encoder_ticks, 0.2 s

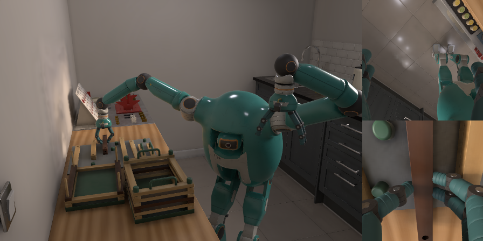R joints 73 121 -114 64 150 -56 -21, 165 -794 846, 2 -2 -100, 73 -69 3, 20, tips 0 -18 144, 12 18 146, -12 18 146. L joints 140 92 -77 103 -58 115 -41, 399 313 1169, 0 0 -100, 0 -100 0, 126, tips 0 75 145, 12 -74 147, -12 -74 147. Torso joints 411. Base. Camera 1411 587 1552, -79 -53 -31, -55 84 -2
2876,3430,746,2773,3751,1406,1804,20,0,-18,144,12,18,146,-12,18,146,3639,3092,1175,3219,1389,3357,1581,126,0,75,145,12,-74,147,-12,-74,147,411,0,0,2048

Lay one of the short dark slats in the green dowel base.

2870,3456,792,2772,3717,1368,1821,5,0,9,131,12,-4,137,-12,-4,137,3639,3093,1175,3219,1389,3357,1581,126,0,75,145,12,-74,147,-12,-74,147,411,0,0,2048
